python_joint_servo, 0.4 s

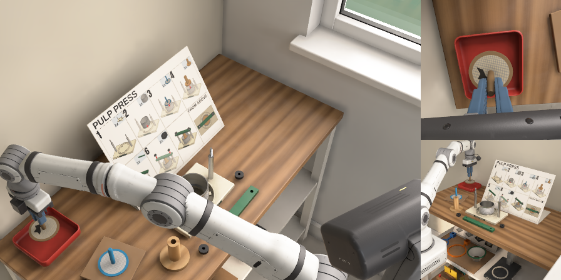R joints -20 57 39 0 84 -71, 743 253 904, -1 -1 -100, -100 -3 1, 11. Torso joints 382. Base. Camera -70 598 2061, 40 -54 -74, -80 -60 1
arm.servo_j([-0.357, 1.003, 0.689, -0.007, 1.457, -1.240])
arm.gripper.move(0.011)
torso.move(0.382)
base.move(0.000, 0.000, 0.000)

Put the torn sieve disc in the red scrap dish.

arm.servo_j([-0.357, 1.013, 0.754, -0.007, 1.383, -1.239])
arm.gripper.move(0.006)
